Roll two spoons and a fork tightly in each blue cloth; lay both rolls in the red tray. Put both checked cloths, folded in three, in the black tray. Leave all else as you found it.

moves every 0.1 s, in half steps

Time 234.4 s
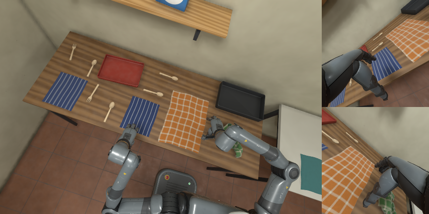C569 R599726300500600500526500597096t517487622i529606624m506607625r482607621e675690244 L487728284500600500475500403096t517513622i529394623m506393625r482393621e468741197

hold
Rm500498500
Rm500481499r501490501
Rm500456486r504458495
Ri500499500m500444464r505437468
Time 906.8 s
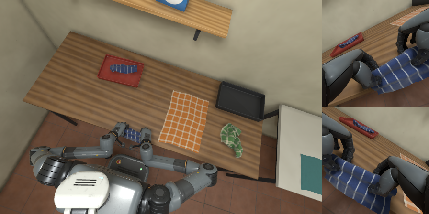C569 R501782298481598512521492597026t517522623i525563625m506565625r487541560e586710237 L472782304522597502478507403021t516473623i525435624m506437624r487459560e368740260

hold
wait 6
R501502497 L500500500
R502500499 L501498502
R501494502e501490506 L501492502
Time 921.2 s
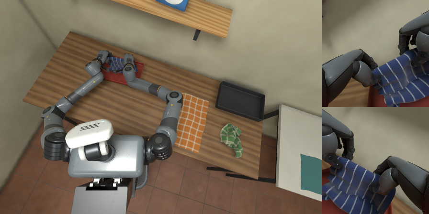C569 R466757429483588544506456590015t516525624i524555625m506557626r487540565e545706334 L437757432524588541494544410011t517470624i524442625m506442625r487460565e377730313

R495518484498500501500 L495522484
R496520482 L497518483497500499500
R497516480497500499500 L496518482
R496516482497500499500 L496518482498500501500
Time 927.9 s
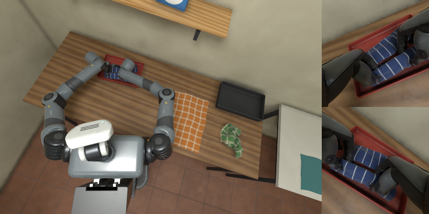C569 R461778409475591468513536592014t516525624i524554625m506557625r487540565e533704338 L432778413516591462487464408011t517470624i524443625m506442625r487460565e383715327

R500502504509500499500t501495500i501511501m500513500r500500501 L500504504509500499500t500509500i501486500m500486500
R500504504509500499500t501492499i502521500m500518499r500500501 L500504504509500499500t500513500i502483500m500482500r500500501
R501502506511500498500t500491499i502518499m500517499 L499502506509500499500i501485500m500486500r500500501e489498493
R501500506511500498500t500495499m500510499 L500498504511500498500
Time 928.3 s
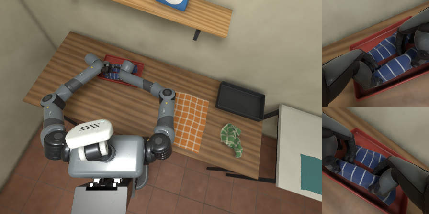C569 R461779410475593473513531594033t517520624i526569625m506571625r487540566e535705337 L432779414516593467487469406034t517479624i526429625m506428625r487460566e381716326

R500500504509500499500t500498500m500505500 L500498504511500498500m500495500
R500500504509500499500i500501500 L501500506508500497500m500498500
R501500506509500499500 L501500506508500497500
R500500507509500499500 L501500506509500499500
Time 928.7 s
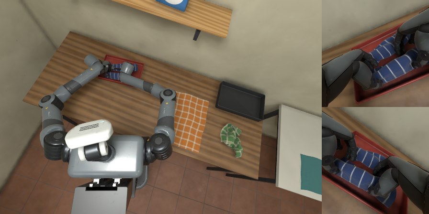C569 R462779411476595480513523596045t517516624i526577624m506577624r487540567e536705337 L433779416518595474486477404044t517483624i526423625m506422624r487460567e379717324

R500498504509500499500 L500500504509500499500m500501500
R499498503509500499500 L499498503511500498500
R500498500511500498500m500499500 L500498500511500498500
R500498500509500499500 L500498500509500499500
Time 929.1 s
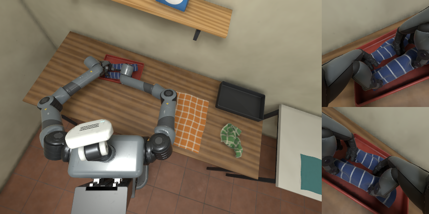C569 R462779412478597487514516598045t517516624i526577624m506578624r487540567e537706336 L433779417519596481486484402044t517483624i526423625m506423624r487460567e377718322

hold
R502500499503500501500 L500498500
hold
hold
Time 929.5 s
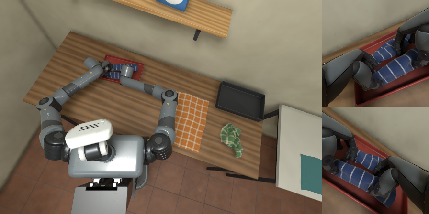C569 R462779412477597490514514598044t517516624i526577624m506577624r487540567e538706336 L433779417519597483486486402044t517483624i526423625m506423624r487460567e376718322

hold
R498494501t500497500i500503500m500503500 L499496498t500503500i500497500m500497500
R500488500 L499488498
R501480497m500503500 L499480498m500497500
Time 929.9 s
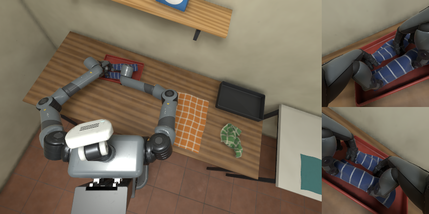C569 R462778412477597490513514598046t517515624i526578624m506578624r487540567e538706336 L433778417519597483486486402046t517484624i526422625m506422624r487460567e376718322

R500476496 L501474497
R500472496502500499500 L500472496502500499500
R501472494503500498500 L498472497504500500500
R504472495504500500500e514480503 L493474497506500499500
